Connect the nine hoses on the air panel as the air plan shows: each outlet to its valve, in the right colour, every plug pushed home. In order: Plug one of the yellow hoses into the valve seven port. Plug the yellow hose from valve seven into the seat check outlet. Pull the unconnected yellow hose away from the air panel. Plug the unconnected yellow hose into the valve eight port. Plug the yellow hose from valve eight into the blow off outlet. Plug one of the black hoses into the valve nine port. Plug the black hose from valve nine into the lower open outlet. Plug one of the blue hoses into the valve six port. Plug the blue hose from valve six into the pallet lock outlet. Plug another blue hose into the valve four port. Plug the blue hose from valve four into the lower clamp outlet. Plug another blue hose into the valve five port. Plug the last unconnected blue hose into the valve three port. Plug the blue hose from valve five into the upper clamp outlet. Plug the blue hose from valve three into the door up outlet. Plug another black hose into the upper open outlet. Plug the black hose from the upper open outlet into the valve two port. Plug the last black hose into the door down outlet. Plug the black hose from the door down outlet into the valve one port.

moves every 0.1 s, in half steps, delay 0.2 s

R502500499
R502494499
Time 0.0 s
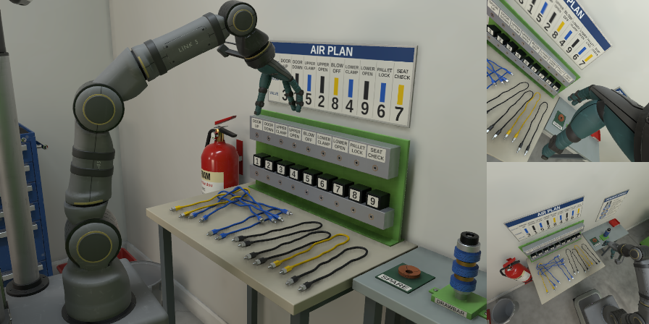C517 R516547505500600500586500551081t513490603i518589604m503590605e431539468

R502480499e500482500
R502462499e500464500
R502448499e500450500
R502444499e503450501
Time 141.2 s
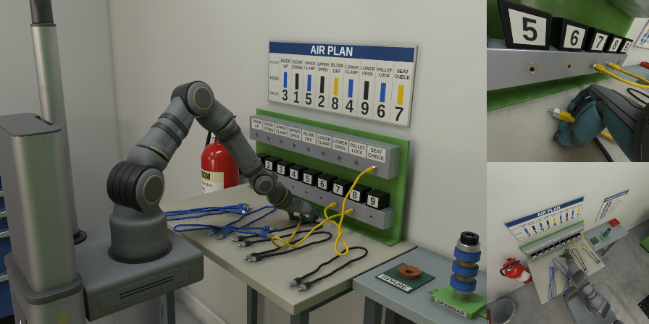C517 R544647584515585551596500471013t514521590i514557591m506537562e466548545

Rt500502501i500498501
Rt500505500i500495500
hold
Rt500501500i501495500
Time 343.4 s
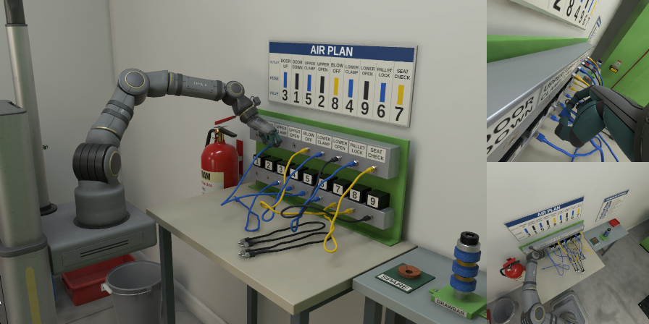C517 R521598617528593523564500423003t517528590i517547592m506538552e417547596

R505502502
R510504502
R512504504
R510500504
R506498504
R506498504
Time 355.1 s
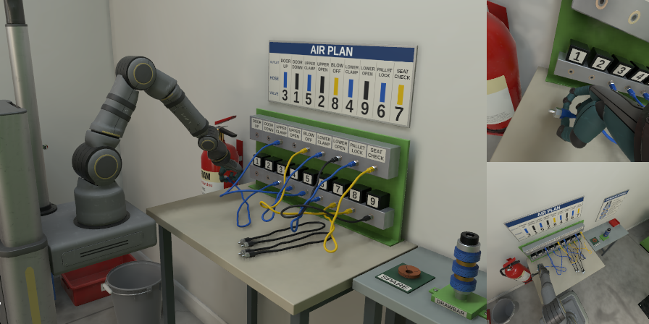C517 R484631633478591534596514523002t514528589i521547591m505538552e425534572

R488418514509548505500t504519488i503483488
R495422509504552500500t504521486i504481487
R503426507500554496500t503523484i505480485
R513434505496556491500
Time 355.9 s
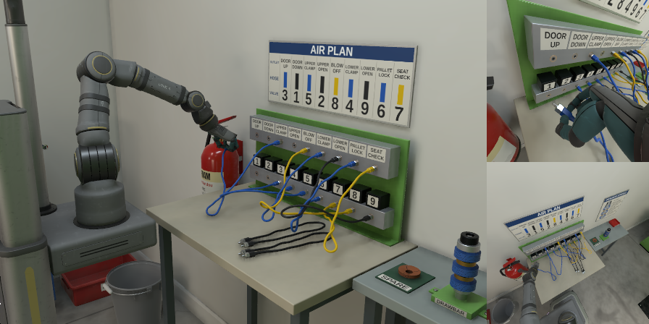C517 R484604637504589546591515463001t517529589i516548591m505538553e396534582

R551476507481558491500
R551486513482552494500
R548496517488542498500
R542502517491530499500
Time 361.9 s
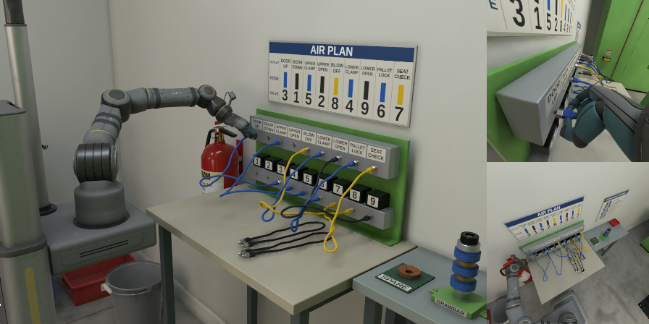C517 R505596645554578532550500413000t510531589i515549592m505538552e400563609

R508496518505516491500
R510496520503514492500
R510494520502508495500
hold
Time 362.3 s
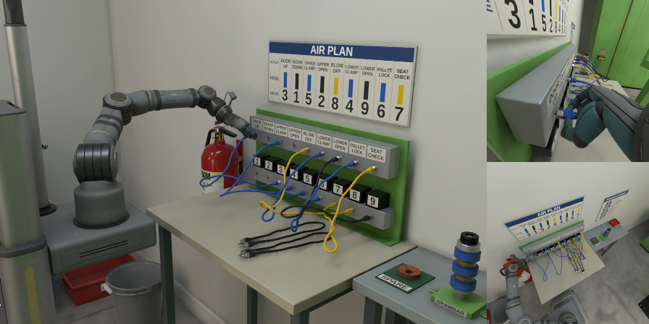C517 R505596646559576528544500410000t509531589i515549593m505538552e401566611

R505494511501500497500t510523483i507473478
hold
hold
hold
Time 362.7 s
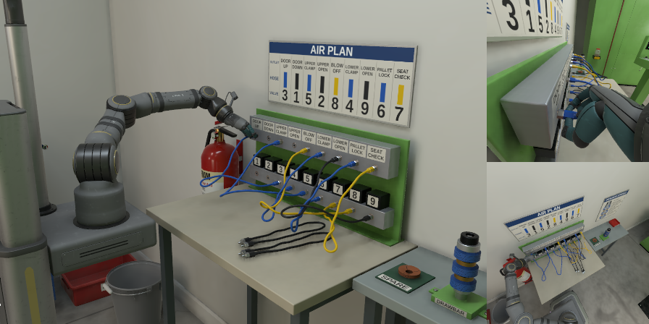C517 R506596646561575526539500408000t508532589i515549593m505539552e403568611

R507496512501500497500
R508496514501502497500
R508494514503502497500
R509496516503502497500
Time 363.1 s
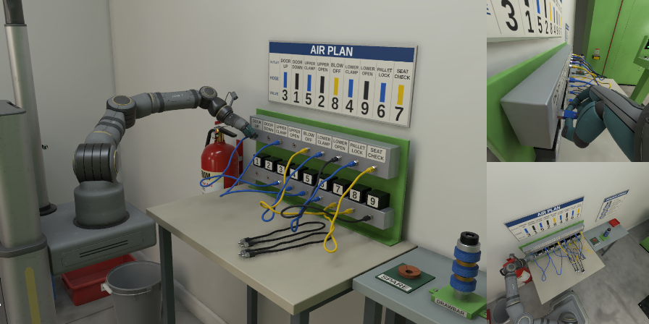C517 R506596646562574526538500408000t508532589i515549593m505539552e403568611

R509496516
hold
R509496516499498498500
hold
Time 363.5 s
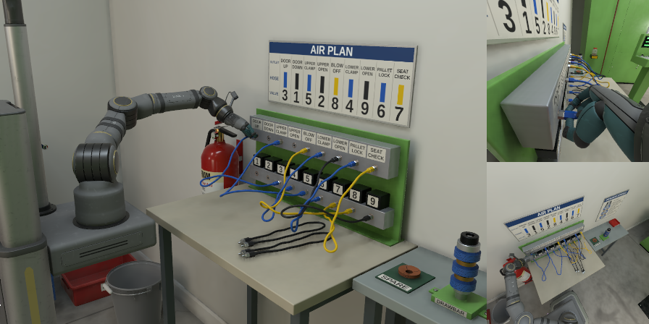C517 R507596647563573525536500407000t507533589i515549593m505539552e404569612

hold
R502498506t509517489i505478484
R500500500500500500500t504506497i502491496
R499500498t500499500i500500501
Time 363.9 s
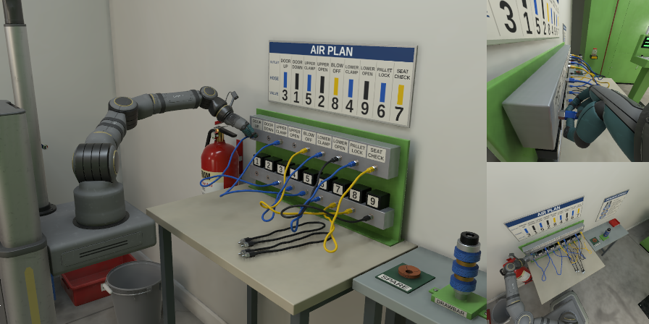C517 R507596647564573524536500407000t506533589i515549593m505539552e404569612

Rt500499500i500501500
Rt500498500i499501499
Rt500498500i500501499
R496492495t502494500i499504498m500500502
R492482490t504491501i499507498m500500504
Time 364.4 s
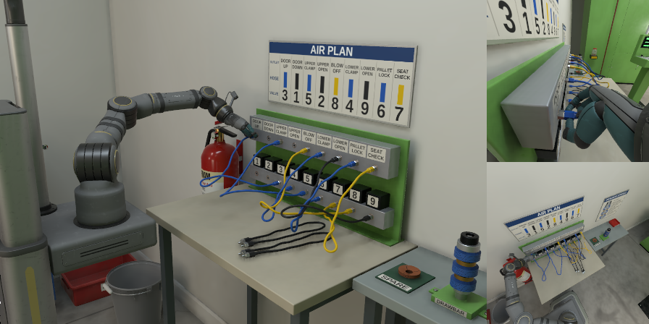C517 R506596647564573524536500407002t506531589i515552594m505538552e403568612

R479466481t505492501i499507497m500498507
R471454473500498500500t505496501i500502499m500499506
R485450476501490502500t504499501m500499505
R509450481500478504500m500500503
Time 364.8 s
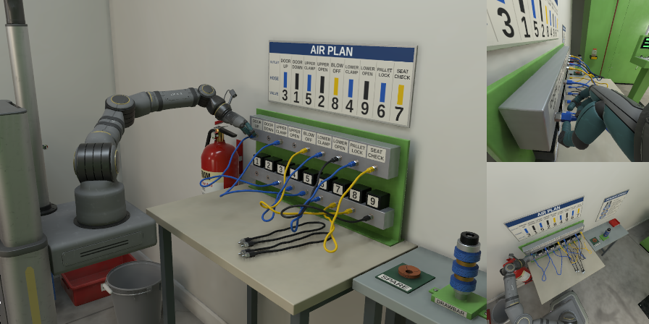C517 R505593645563573525536500407013t510523590i514559592m505538556e401567611

R528458473499454507500i500499500m500500502
R530468457500432511500t501500500
R525480440502418514500m500500501
R522490432502414516500
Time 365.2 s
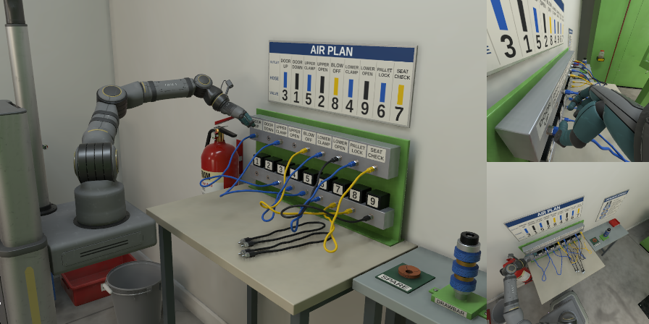C517 R504585642558575533548501413013t513522591i514558591m505537561e397558607

R518502429501414517500
R516506428498414516500
R513504427497416514500e580446365
R511498428496418512500
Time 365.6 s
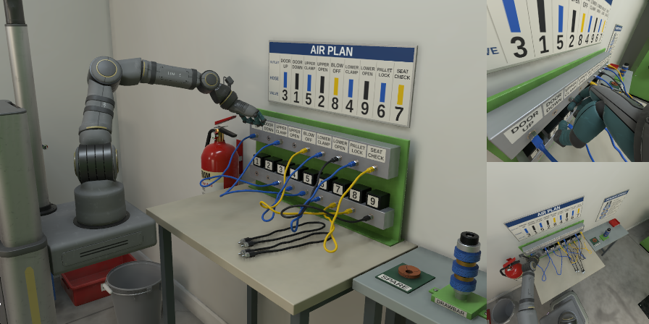C517 R507583631526579556585508448013t514522591i514558591m505537562e401535585

R509502429494418511500
R511506428494416511500
R510512424493416509500
R509518423494416507500
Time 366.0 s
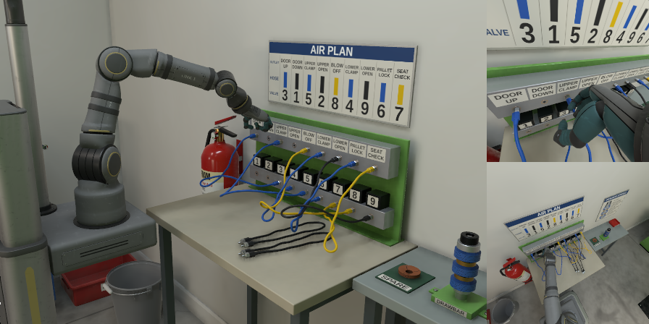C517 R508584618490582557599515496013t514522591i514558591m505537562e414528566

R506522422493416503500
R505526420491418499500
R503528419492420497500
R500532418493422494500
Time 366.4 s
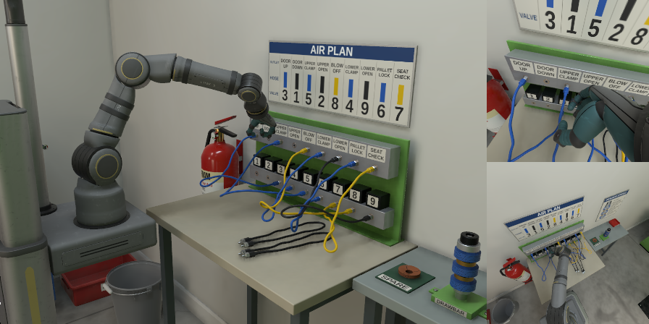C517 R508587604461584539587520545013t514522591i514558591m505537562e427533567

R499534416496422491500
R497538415498422490500
R496540413502424488500
R494544414505426487500e548542480
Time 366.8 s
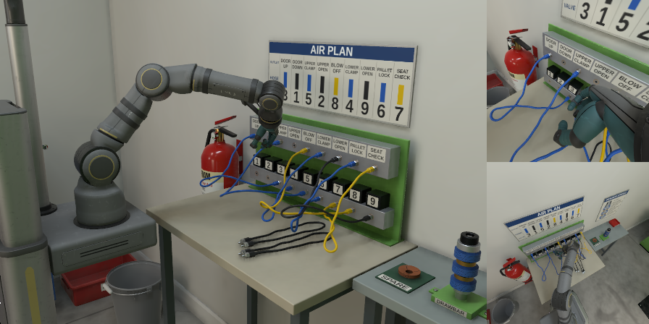C517 R508593588452587513556520580013t514522591i514558591m505537562e440541565

R494548414510428487500e543540478
R494552414512428488500e542542476
R494556414515428489500
R493562416516428491500
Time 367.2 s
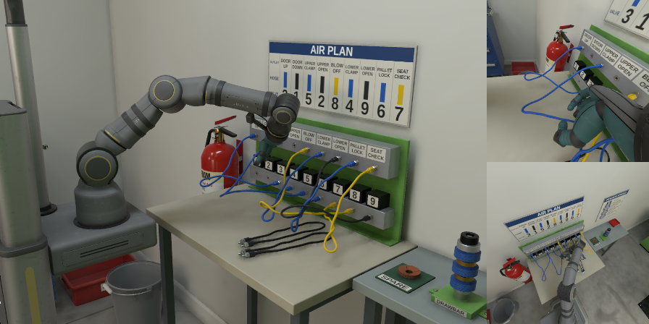C517 R507601572458590493515514598013t514522591i514558591m505537562e449548561

R495572420517430493500
R494580422516434496500
R495590431512448497500
R495596441508462499500
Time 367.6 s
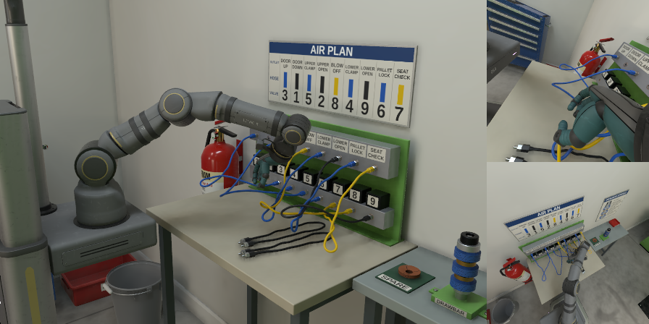C517 R506612556468594486471505596013t514522591i514558591m505537562e456556555

R496590460504480498500
R497576477
R499546492
hold
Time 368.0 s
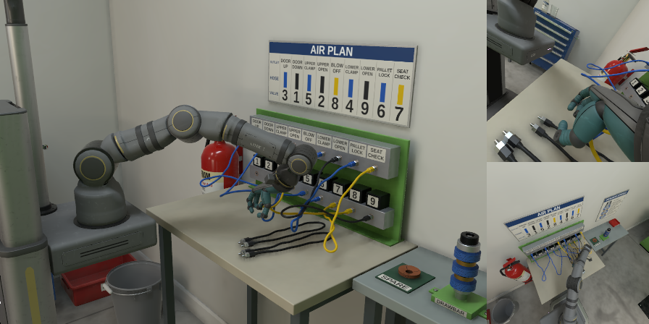C517 R505629545473595484447499585013t514522591i514558591m505537562e461566551

hold
hold
R489516509489498494500
R476534515479496487500e480462552
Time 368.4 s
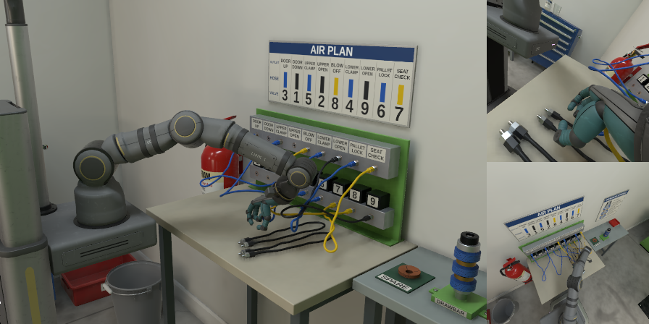C517 R505635544474595484446500584013t514522591i514558591m505537562e462568551

R467546520473494483500
R466546517473494483500
R476540510482496488500
R489532505
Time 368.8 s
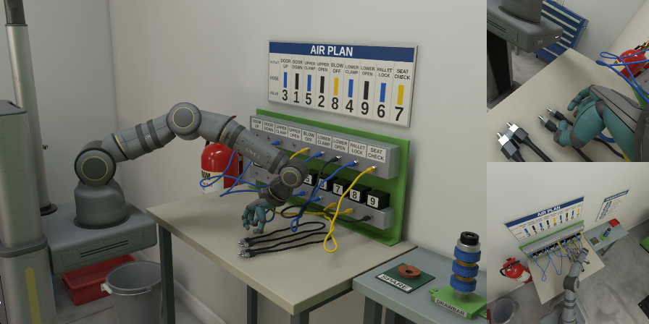C517 R502640546480595474445511583013t514522591i514558591m505537562e460563558

R497520503
R497512503
R493508509506502504500
R489506515512504508500
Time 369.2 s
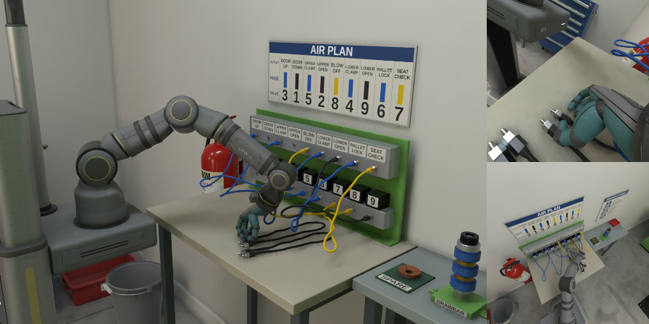C517 R499646547486593466445521581013t514522590i514558591m505537562e458561562

R489506520521506513500
R487506521527508517500
R490506517524508516500
R493502514517508510500
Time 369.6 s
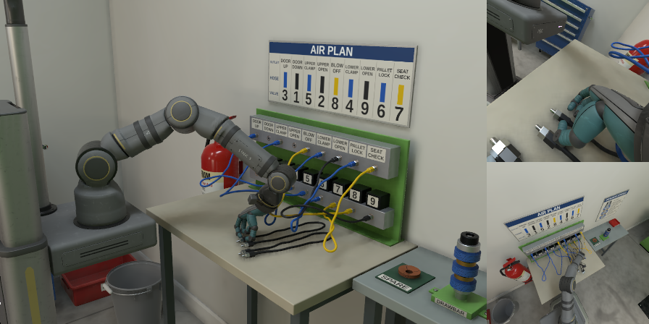C517 R498647549482594472446514583013t515521590i514558591m505537562e458561561

R499488507509506505500
R503476497i500500501
R514470477
R523474458
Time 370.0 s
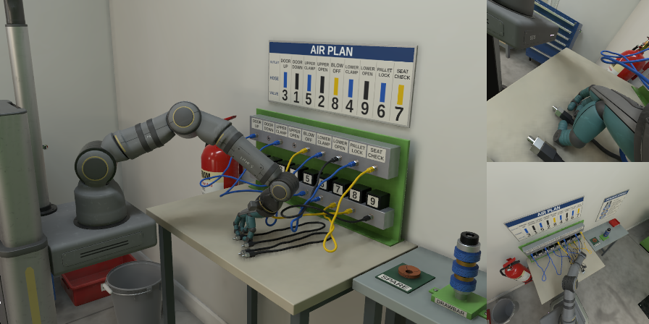C517 R496647552474595484449501586013t514521590i514558591m505537562e460564558

R532490447500502500500
R533504445
R524518459500502500500
R514524477
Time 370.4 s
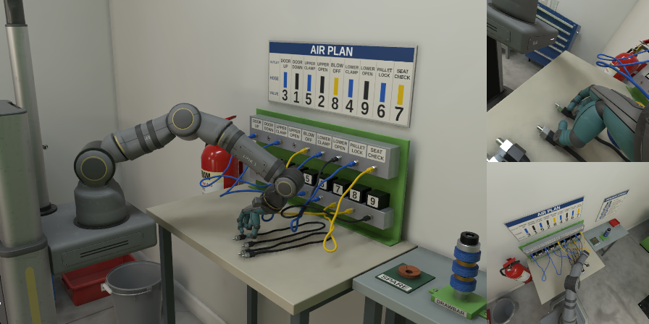C517 R499643546474595485450500586013t514522591i514557592m505537562e461565554

R506524493
R502520499
hold
hold
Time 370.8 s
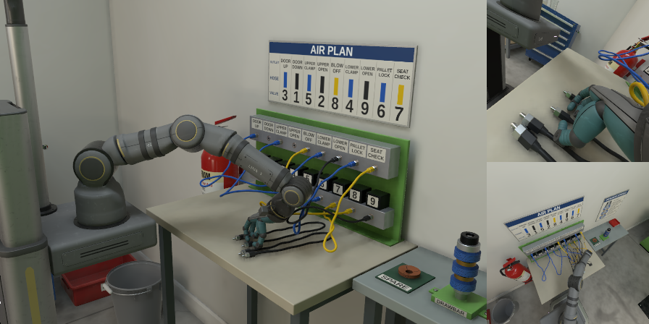C517 R503646541473595485450500587013t514522591i514557592m505537562e463571549

hold
Rt500505500i500495500
hold
Ri501495500
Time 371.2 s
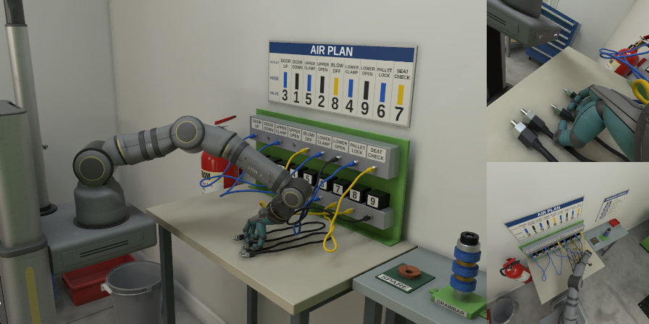C517 R503647541474595484450501587013t515521591i514557592m505537562e463572549

Ri501495500
Ri501495500
Rt500504500i501495500
Rt500504500
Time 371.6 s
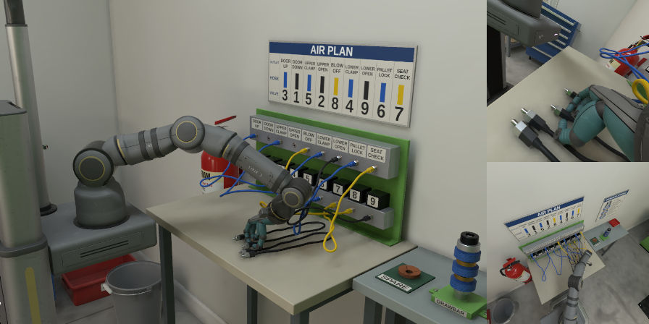C517 R503647541474595484450501587008t515523591i515551592m505537562e463572549

Rt500510495i501490494m500500499
Rt502520489i504482487m500500497
Rt503527482i506477480
R498504501501500502500i505479483m500500497
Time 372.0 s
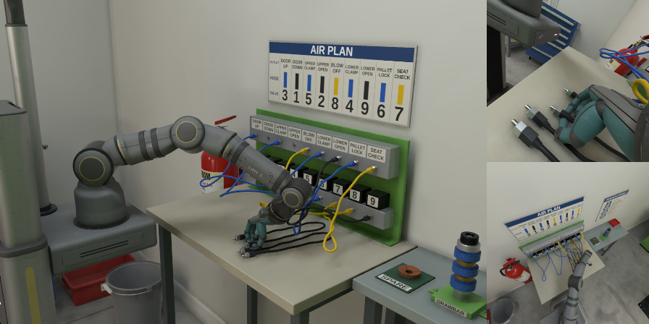C517 R503647541474595484450501587004t515525590i515547591m505537562e463572549

Rt503525484m500500497
Ri505479483
Rt503525484i505478482m500500497
hold
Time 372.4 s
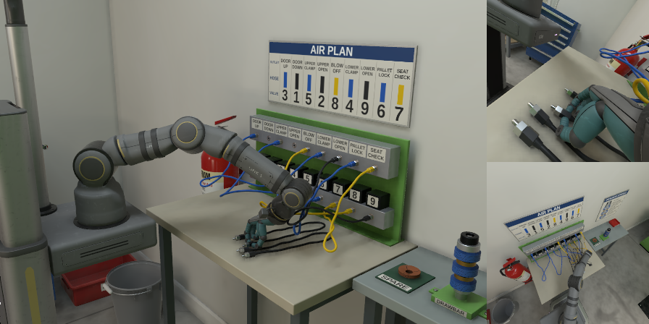C517 R503648540474595484450501587001t515527590i516546591m505537558e463572549

hold
R499498503i506477481m500500498
R499492503t504526482
R499486503
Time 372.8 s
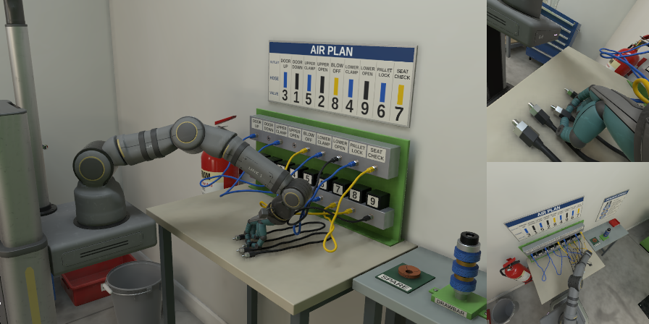C517 R503648540474595484450501587001t515527590i516546591m505537555e463572549

R500478504m500501499
R495470513t504523485i505479484m500501499e492478516
R487460525500502500500t503519489i504482488m500501498
R477450549499506503500t502515492i503485491
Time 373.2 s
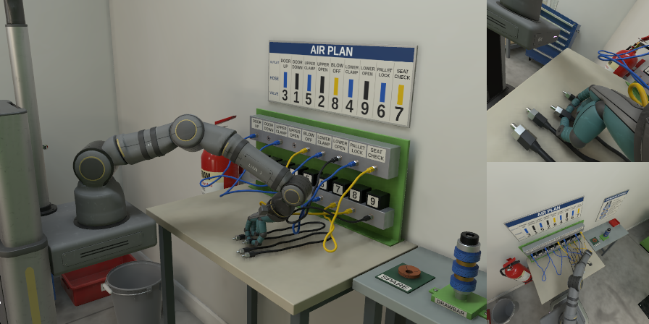C517 R503645541473595485450500587002t514528590i516546591m505537553e463571549

R471444566499510503500t502514493i503487493
R472446583500512504500t502516491i503484490
R477448590498516505500t503519489i504482488
R490446591498522505500t504522487i505481486m500500501
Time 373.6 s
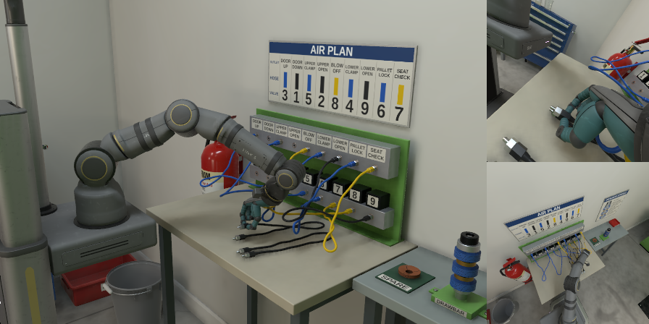C517 R499636550472595485454500589003t514527591i516546592m505538552e459562555

R502440584498528505500t504524485i505479484
R514432574500532504500t505526482i506478481
R522426567500536504500t504524485i505479484e480478515
R527424560500540504500t503520488i504482488m500500499
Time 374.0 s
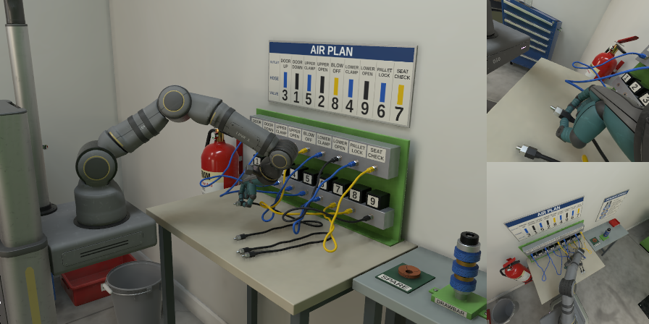C517 R497626566468594488467501595002t514527591i516546591m505538552e453553561

R530424555500542504500t503516491i503486491
R529432549500548506500t503517491
R529442544500556506500t503515492i503487492
R530454540500564506500t502516491i503486491m500500501
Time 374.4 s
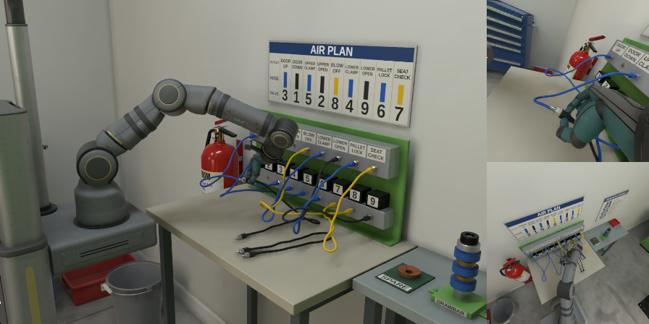C517 R502612577463593496492501600003t514527591i516546592m505538552e450550563

R529460533500570506500t503519489i504484489
R528464531500574506500t503521487i504482487
R526468530500574506500t504523486i505480485
R525470529502576506500t504525483i505479482
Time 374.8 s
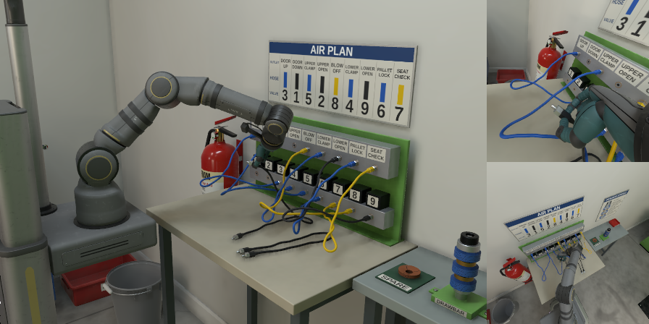C517 R507604585461591512532501595003t514527591i516546592m505538552e445545563

R525470529502576506500t504527481i506477480
R524472527502576506500e442464511
R524476527502576504500
R523482525501578502500
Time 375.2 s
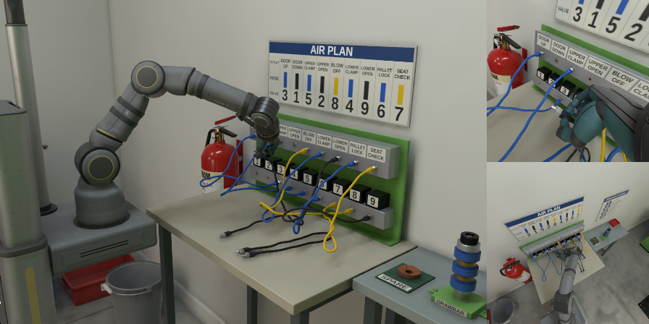C517 R512598591467589531572503569002t514527590i516546592m505538553e437538563

R522486521499580498500
R519490520497582499500
R519492520496582500500
R519494520496580500500
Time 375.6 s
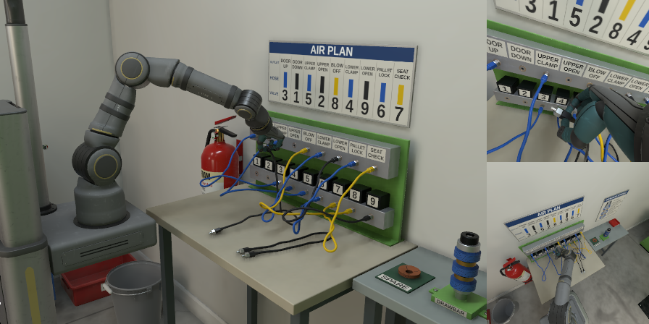C517 R517595595484589544596504527002t513527591i516546592m505538553e426532565

R520496522495580498500e462510564
R522500521493580499500e465532602
R522502521490580498500e467560633
R521506519488580498500e478588644
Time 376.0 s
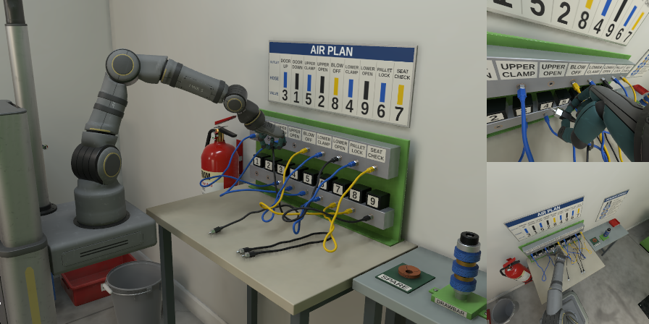C517 R521594599506589544597505476002t512528591i516545592m505538553e418530570

R520514517485576500500e494606635
R518518512486568502500
R517520510488554503500
R520516511493534503500
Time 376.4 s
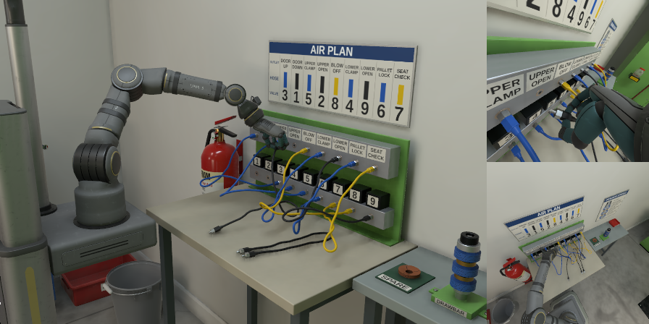C517 R525596602525592531575502433001t510528591i516545591m505538553e414543593

R524512516t510526481i506478481
R518506512498504501500
Rt509525482i505479483
R503500501t508523484i505480485
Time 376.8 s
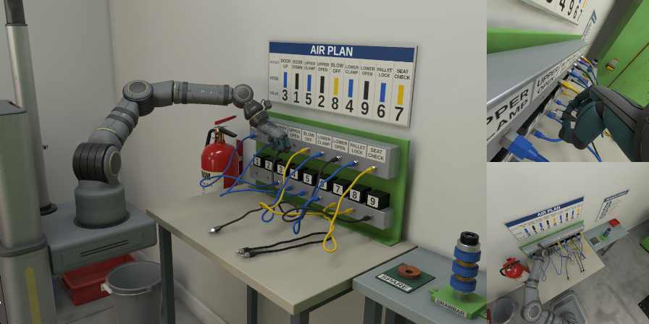C517 R529599604529593522560500420001t511528591i516545591m505538553e419556602

Rt507520488i504484489m500500499
Rt506516491i503487492
Rt504515492i502488493
hold
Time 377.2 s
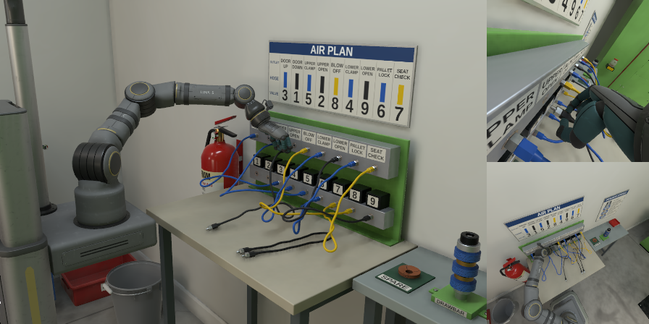C517 R529599605529593521560500420002t515527591i516546592m505538552e421557602

hold
hold
hold
hold
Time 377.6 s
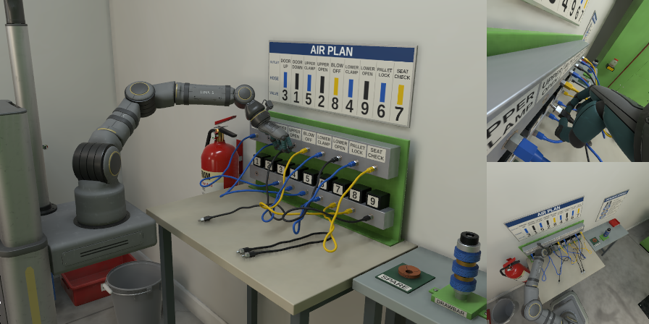C517 R529599605529593522560500420003t516526591i517546592m505538552e421557602

hold
hold
hold
hold
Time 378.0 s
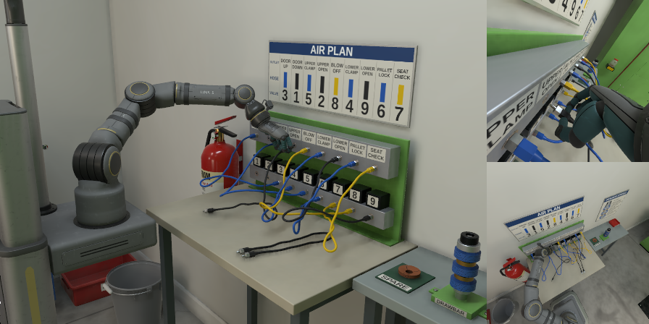C517 R529599605529593522560500420003t516526591i517546592m505538552e421557602

hold
hold
hold
R504496500
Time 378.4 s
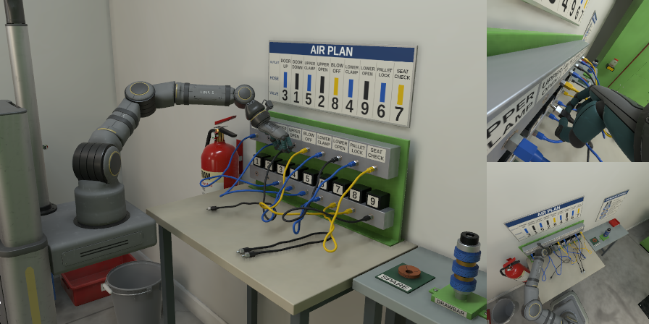C517 R529599605529593522560500420003t516526591i517546592m505538552e421557602

R507494501
R510492504
R510492504
R509494505
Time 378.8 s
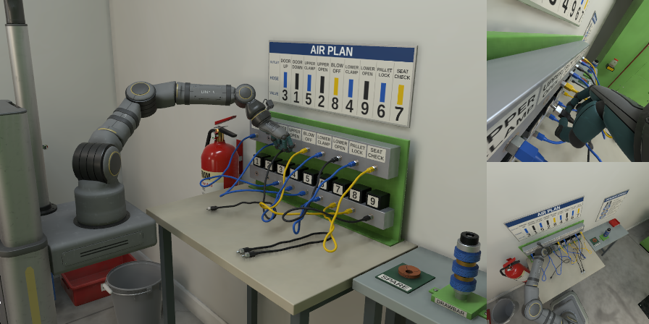C517 R530598605529593521560500420003t516526591i517546592m505538552e421557602

R508498503
R508500503
R508498503
R506496504503500497500
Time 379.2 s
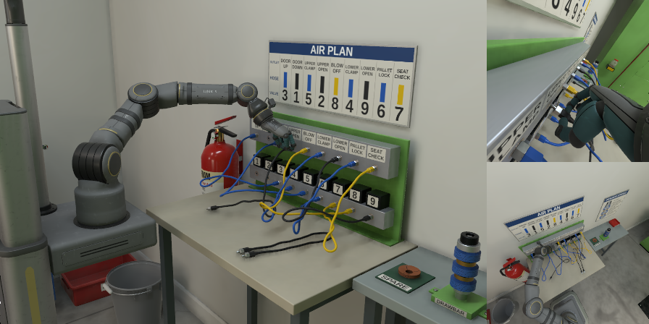C517 R532598606529593521560500420003t516526591i517546592m505538552e423557602

R505492502504500494500
R503492501504500494500
Rt503517490i502485489m500500501
Rt503520489i503482487
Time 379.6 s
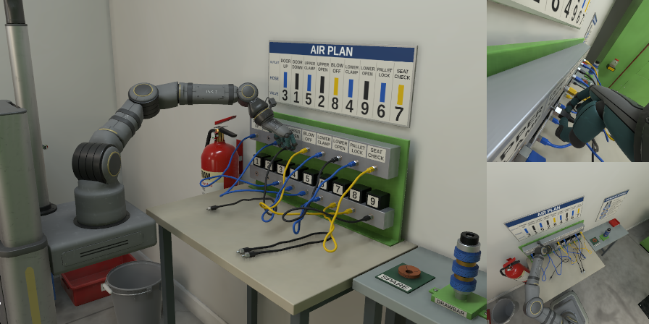C517 R532597606531592523560500420003t515527591i517546592m505538552e423558602

Rt504522487i504481485
Rt504524485i505479483
Rt505526482i506478480
Rt505527481i506477479
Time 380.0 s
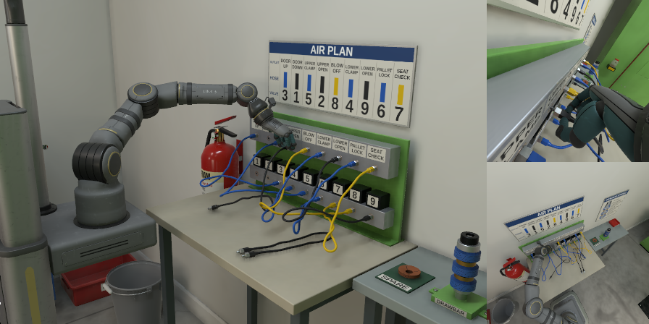C517 R532597606531592523560500420002t515527591i516546592m505538552e423557602

R503498501502500499500
R501498502505502491500
R502496504513506484500
R502496506516510476500
